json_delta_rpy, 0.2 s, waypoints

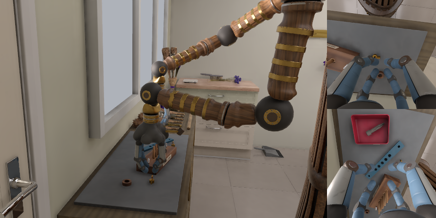R 706 -150 137, 2 1 -100, -95 31 -1, 60, tips 0 -40 179, 40 0 179, 0 40 179, -39 0 178. L 534 243 93, -1 0 -100, -93 36 1, 28, tips 0 23 179, 23 0 178, 0 -24 179, -24 0 179. Base. Camera 67 1138 568, 41 -88 -24, -90 -43 3

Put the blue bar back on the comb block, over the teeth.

{"right": {"position": {"x": -2.5, "y": 2.8, "z": -0.3}, "rotation": {"roll": -0.7, "pitch": 0.8, "yaw": 1.8}, "thumb": {"thumb_x": 0.0, "thumb_y": -0.1, "thumb_z": 0.0}, "index": {"index_x": -0.5, "index_y": 0.0, "index_z": -0.1}, "middle": {"middle_x": 0.0, "middle_y": 0.1, "middle_z": -0.1}, "ring": {"ring_x": -0.1, "ring_y": 0.0, "ring_z": -0.1}}, "left": {"position": {"x": -1.2, "y": 1.3, "z": -15.2}, "rotation": {"roll": 0.0, "pitch": -0.1, "yaw": 0.2}, "index": {"index_x": -0.7, "index_y": 0.0, "index_z": 0.0}, "middle": {"middle_x": 0.0, "middle_y": -0.1, "middle_z": 0.0}, "ring": {"ring_x": 0.1, "ring_y": 0.0, "ring_z": 0.0}}, "base": {"forward": 0.1, "left": -0.1, "turn_left": 0.0}}
